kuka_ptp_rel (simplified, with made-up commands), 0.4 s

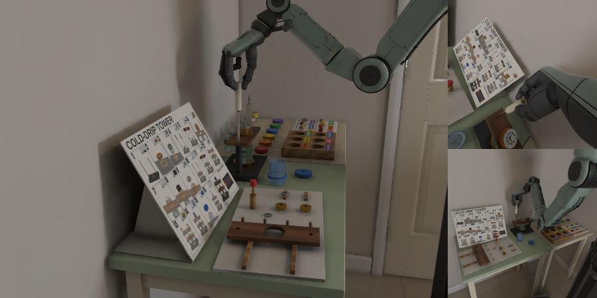R joints 48 26 104 24 -98 -33, 543 -365 307, 2 -3 -100, 100 -9 3, 10, tips 19 41 149, 31 71 150, 8 71 150, -13 50 71. Torso joints 781. Base. Camera 1053 879 529, -33 -89 -30, -94 35 -1

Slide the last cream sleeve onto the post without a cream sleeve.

PTP_REL {A1 0.05, A2 -0.78, A3 -0.51, A4 -0.05, A5 1.16, A6 -0.57}
GRIP(0.0)
SET_thumb({thumb_x 0.3, thumb_y -0.9, thumb_z 0.3})
SET_index({index_x -0.3, index_y 0.7, index_z 1.2})
